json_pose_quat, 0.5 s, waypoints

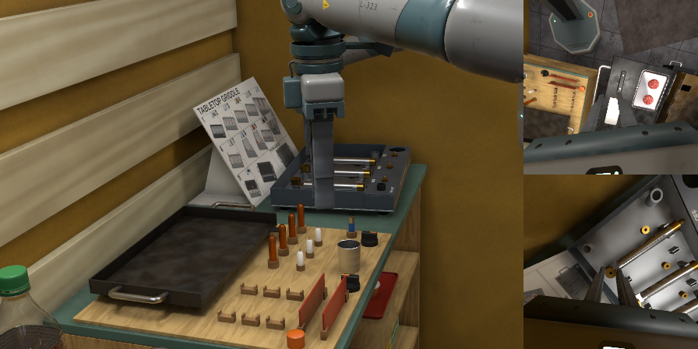R 458 -795 925, 0 0 -100, -46 89 0, 26. L 542 327 1199, 0 1 -100, 0 100 1, 28. Base. Camera 629 1234 1528, -1 -95 -31, -100 3 -6
{"right": {"position": [0.458, -0.795, 0.925], "rotation": [0.000, 0.237, -0.972, -0.001], "gripper": 0.026}, "left": {"position": [0.542, 0.327, 1.199], "rotation": [0.000, 0.000, 1.000, 0.003], "gripper": 0.028}, "base": [0.000, 0.000, 0.000]}

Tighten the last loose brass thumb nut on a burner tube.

{"right": {"position": [0.459, -0.794, 0.926], "rotation": [0.001, -0.044, -0.999, -0.002], "gripper": 0.000}, "left": {"position": [0.542, 0.328, 1.199]}}
